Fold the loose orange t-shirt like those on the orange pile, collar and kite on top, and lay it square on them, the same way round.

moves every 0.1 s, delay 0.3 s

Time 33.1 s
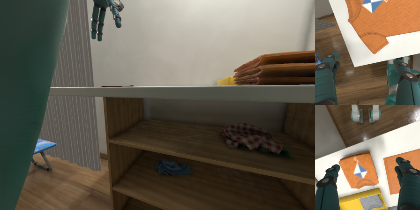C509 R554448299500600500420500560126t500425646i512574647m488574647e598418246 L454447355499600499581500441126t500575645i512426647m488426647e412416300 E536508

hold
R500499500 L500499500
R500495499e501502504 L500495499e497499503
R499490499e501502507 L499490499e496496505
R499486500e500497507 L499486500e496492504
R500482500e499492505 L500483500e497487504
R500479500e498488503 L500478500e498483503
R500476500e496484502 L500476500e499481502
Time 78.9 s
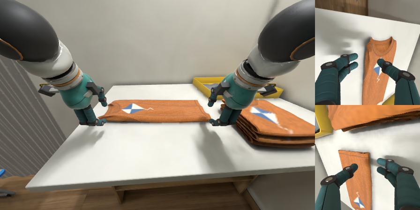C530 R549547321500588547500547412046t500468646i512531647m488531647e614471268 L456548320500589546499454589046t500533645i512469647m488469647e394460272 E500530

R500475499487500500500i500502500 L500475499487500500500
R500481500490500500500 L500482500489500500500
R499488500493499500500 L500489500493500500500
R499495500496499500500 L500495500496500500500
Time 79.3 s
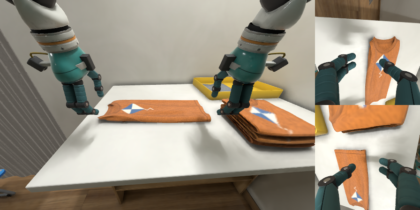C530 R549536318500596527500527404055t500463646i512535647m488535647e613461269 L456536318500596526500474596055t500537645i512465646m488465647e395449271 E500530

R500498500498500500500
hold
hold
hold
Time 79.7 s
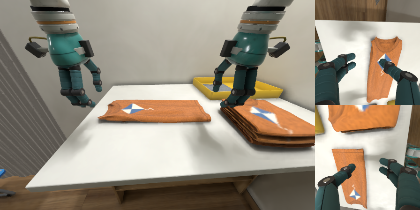C530 R548531318499598518501518402056t500463646i512536647m488536647e611458270 L455532318500599517500483599055t500537645i512464646m488464647e396447271 E500530

B501499504
B504496516
B509494532
L501500501 B513491547
B516489558
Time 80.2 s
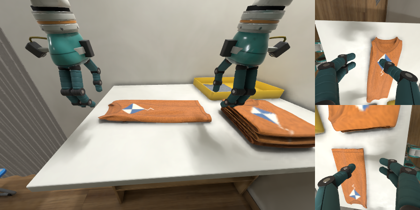C530 R548531318499598517501517402056t500463646i512536647m488536647e612458270 L456532318500599517500483599055t500537645i512464646m488464647e396447272 E500530

B518488565
B519488569
B518488569
B517488564
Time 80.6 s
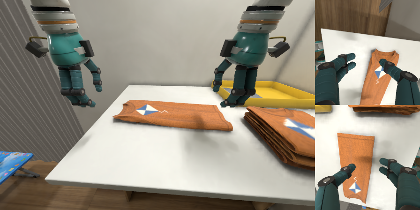C530 R548531318499599517501517401056t500463646i512536647m488536647e612458266 L456532318500599517500483599055t500537645i512464646m488464647e397447273 E500530

R500500500 B515489556
B512492545
B508495531
B504497515
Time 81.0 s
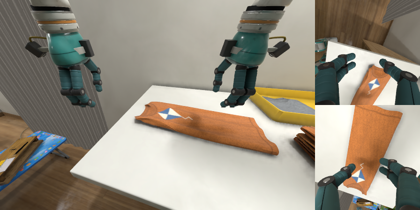C530 R548531318499599517501517401056t500463646i512536647m488536647e612458267 L456532318500599517500483599055t500537645i512464646m488464647e397447273 E500530

hold
hold
hold
hold
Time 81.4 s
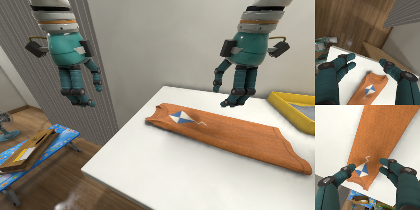C531 R549531318499599517501517401056t500463646i512536647m488536647e611458270 L456532318500599517500483599055t500537645i512464646m488464647e396447271 E500530

hold
hold
R500500501500502500500 L503500499500499500500
R501500502499504500500 L506500499500498500500
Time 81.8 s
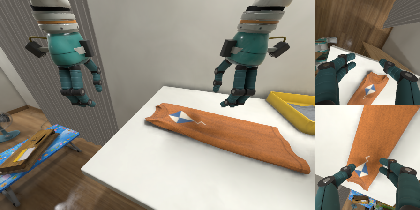C530 R549531318499599517501517401056t500463646i512536647m488536647e611458270 L456532318500599517500483599055t500537645i512464646m488464647e396447271 E500530

R501500504499506500500 L510500499500496499500
R501500505499509501500 L514500499499495499500
R502500506498512501500 L518500498499493499500
R502501507498514501500 L522500497499492499500
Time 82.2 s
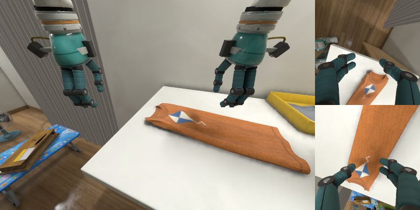C530 R549531319500599516497516401056t500463646i512536647m488536647e611459271 L457532317500599517497483598055t500537645i512464646m488464647e397447272 E500530

R502501508498515501500 L523501497499491499500
R502501508498515501500 L524501497499490498500
R502502508498515501500 L524501497499490498500
R502502507498516501500 L523501497499491499500
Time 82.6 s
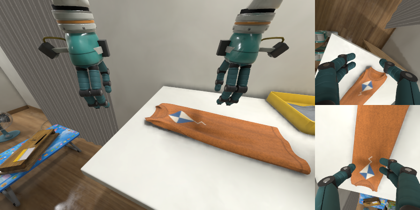C530 R550531322501599514478514403056t500463646i512536647m488536647e609459272 L466532316500599516486485598055t500537645i512464646m488464647e402447276 E500530

R503502507498516501500 L524502497499491499500
R502502507498516501500 L524502497499491498500
R501503507497515501500 L523502497499491498500e520500507
R502503507497515501500 L523502497499491499500
